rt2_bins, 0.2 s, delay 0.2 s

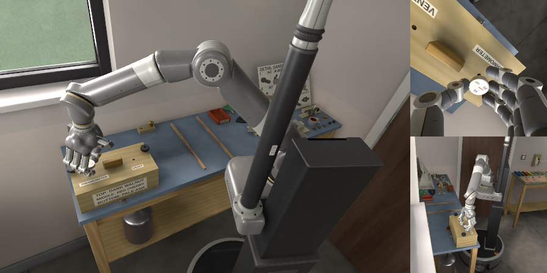R 196 670 159, 6 9 -99, -87 50 -1, 33, tips 0 -28 176, 30 22 177, 0 28 179, -30 22 177. Base. Camera -500 416 866, 75 -17 -63, -13 -99 11

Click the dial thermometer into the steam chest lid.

0 128 128 126 128 128 128 225 128 131 128 128 127 128 128 127 128 128 127 128 128 128 128
